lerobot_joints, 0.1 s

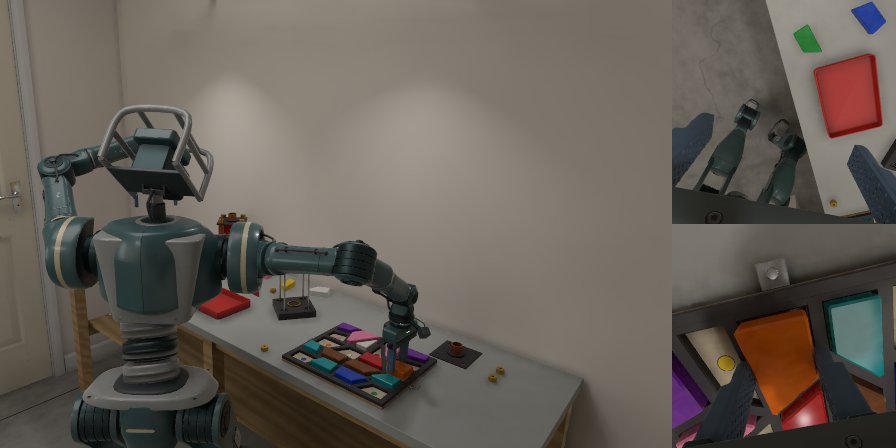R joints 71 132 -106 104 -83 59 98, 74 -619 34, 0 2 -100, -76 65 1, 49. L joints 124 29 -97 78 -62 105 -108, 477 149 374, 0 0 -100, 35 -94 0, 110. Torso joints 373. Base. Camera -1160 -389 764, 96 -4 -26, -3 -100 4
{"right_j1.pos": 71.0, "right_j2.pos": 132.1, "right_j3.pos": -105.6, "right_j4.pos": 104.2, "right_j5.pos": -82.9, "right_j6.pos": 58.8, "right_j7.pos": 98.3, "right_grip.pos": 45, "left_j1.pos": 124.0, "left_j2.pos": 29.0, "left_j3.pos": -97.1, "left_j4.pos": 78.3, "left_j5.pos": -62.2, "left_j6.pos": 105.1, "left_j7.pos": -108.1, "left_grip.pos": 100, "t1.pos": 372.9, "forward.pos": 0.0, "left.pos": 0.0, "turn_left.pos": 0.0}

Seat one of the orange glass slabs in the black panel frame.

{"right_j1.pos": 71.2, "right_j2.pos": 131.4, "right_j3.pos": -106.9, "right_j4.pos": 103.8, "right_j5.pos": -83.2, "right_j6.pos": 57.6, "right_j7.pos": 98.5, "right_grip.pos": 36, "left_j1.pos": 124.0, "left_j2.pos": 29.0, "left_j3.pos": -97.1, "left_j4.pos": 78.3, "left_j5.pos": -62.2, "left_j6.pos": 105.1, "left_j7.pos": -108.1, "left_grip.pos": 100, "t1.pos": 372.9, "forward.pos": -0.1, "left.pos": -0.2, "turn_left.pos": 0.0}
